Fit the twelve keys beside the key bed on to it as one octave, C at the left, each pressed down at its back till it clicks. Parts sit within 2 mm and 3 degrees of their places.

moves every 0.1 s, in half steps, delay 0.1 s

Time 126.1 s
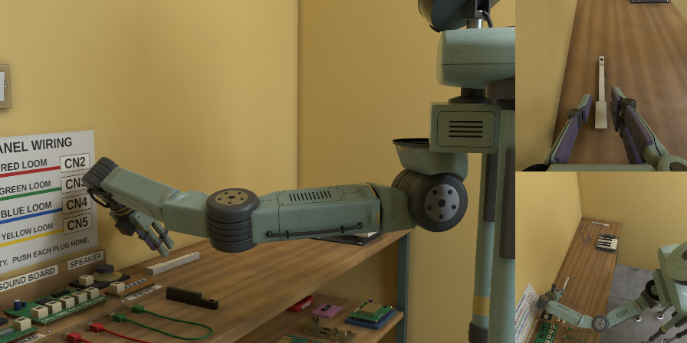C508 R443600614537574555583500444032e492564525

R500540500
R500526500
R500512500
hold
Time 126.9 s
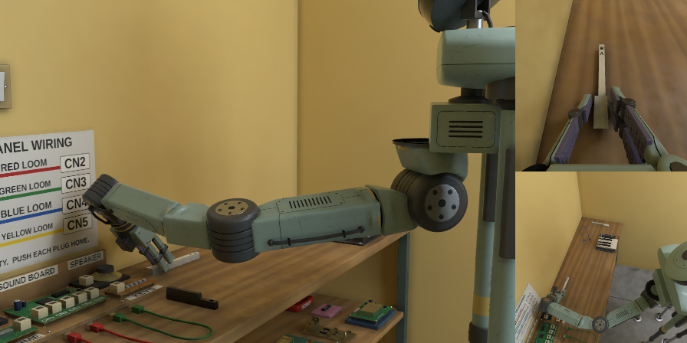C508 R443606614537574556583500444025e492567525

hold
hold
hold
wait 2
R500492500
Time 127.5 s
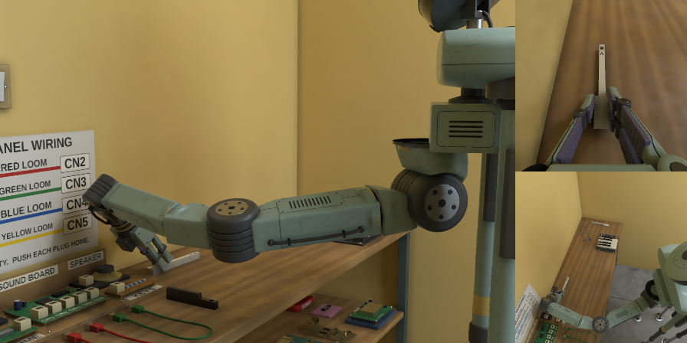C508 R443606614537574555583500444021e492567525

R500478500
R500450500
R504430501500498500500
R516426505500492500500
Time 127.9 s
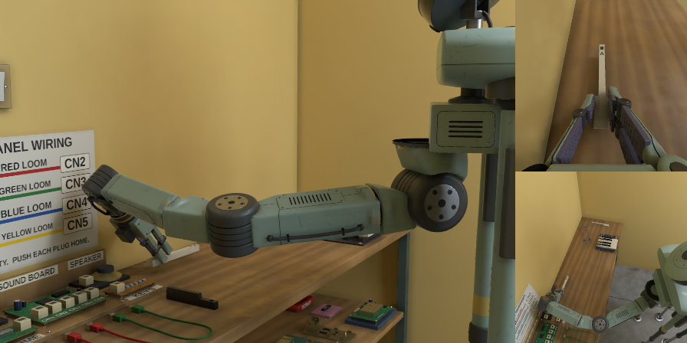C508 R443596614537574556583500445021e492562525

R533436510500484500500
R560458520500470500500
R581482527500458500500
R595496531502452499500
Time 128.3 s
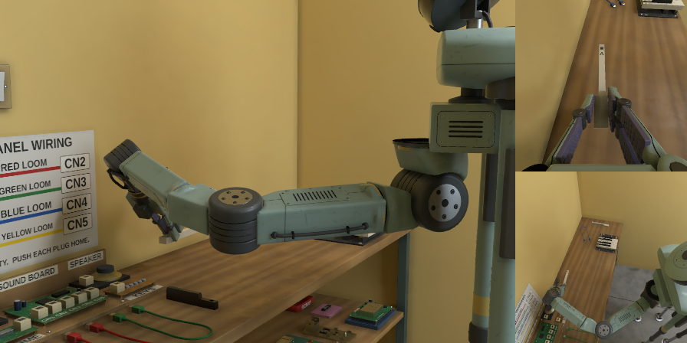C508 R455587618524575561593500464021e494561510

R601498531502452499500
R603500530501452497500
R603500530501452497500
R603500530502454499500
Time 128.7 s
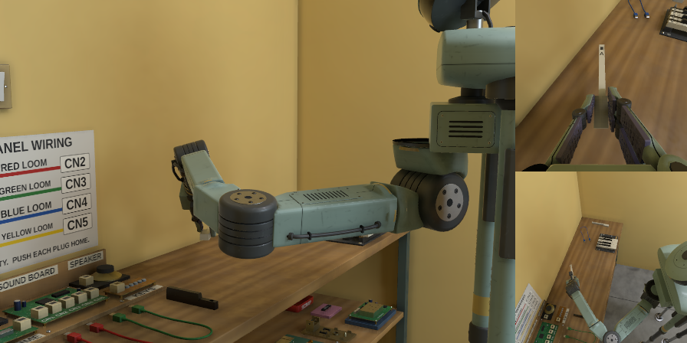C508 R477587625500575566600500500021e499555497

R603500530502456499500
R608500531501456497500e491444530
R607502527499456498500e482456557
R608500524499456498500
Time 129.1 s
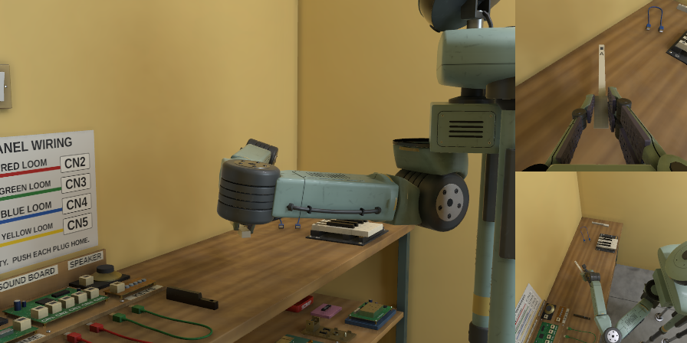C508 R499587631479575563595500532021e498542503

R608500524500454500500
R607500522500454500500
R610500519499454498500
R611500517499454498500
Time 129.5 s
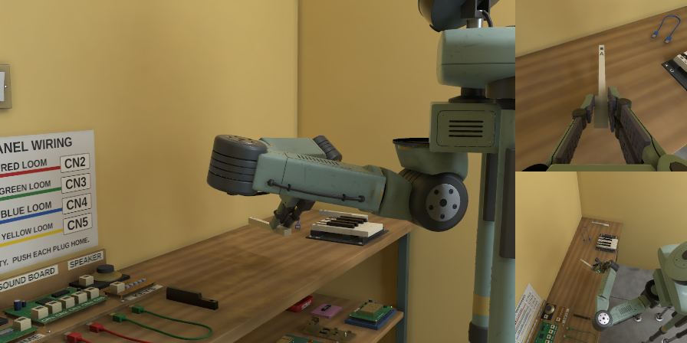C508 R523587635459575553579500561021e493534531

R608500514500454500500
R596500509500458500500
R580498506498464501500
R550500504497476499500
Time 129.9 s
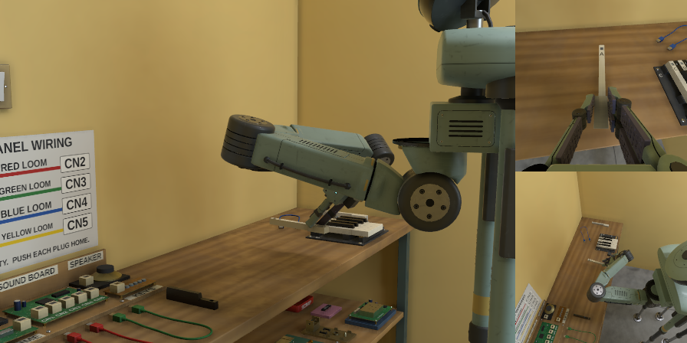C508 R543586638445574539558500581021e500529567

R527500504499488498500
R509502501499496498500
hold
hold
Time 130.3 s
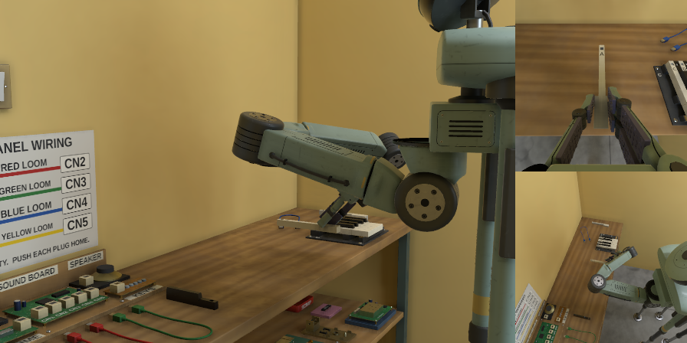C508 R547587638444575535553500585021e503529573

hold
B500498500
B498495500
B497490500
B495485500
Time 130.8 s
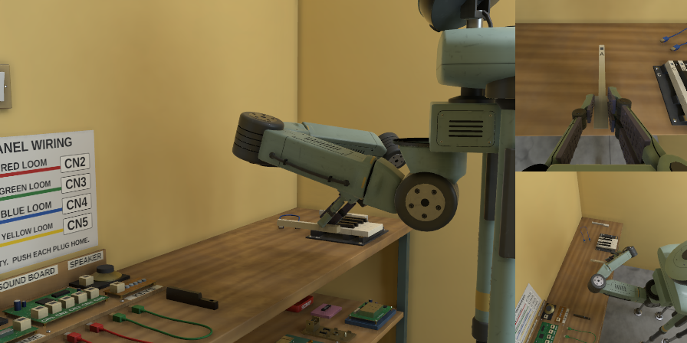C508 R547587639444575535553500585021e504529574

B494480500
B492476500
B491471500
B490468500
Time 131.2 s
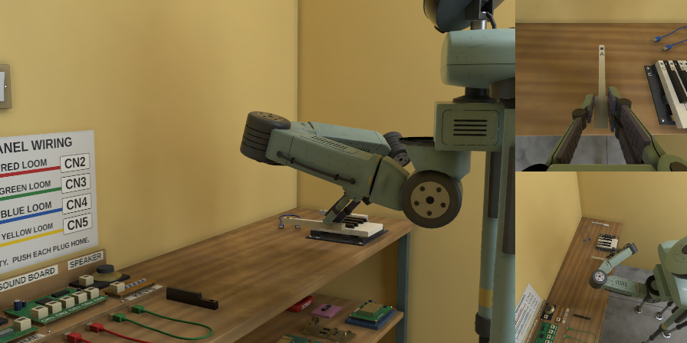C508 R552587647444575536553500585021e509529583

B489465500
B488462500
B487459501
B486458501
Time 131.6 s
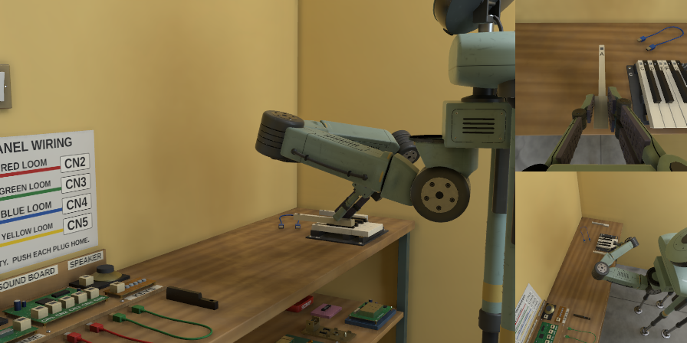C508 R561587661444575536553500585021e519529597

B486457500
B486457500
B487457500
B487458500
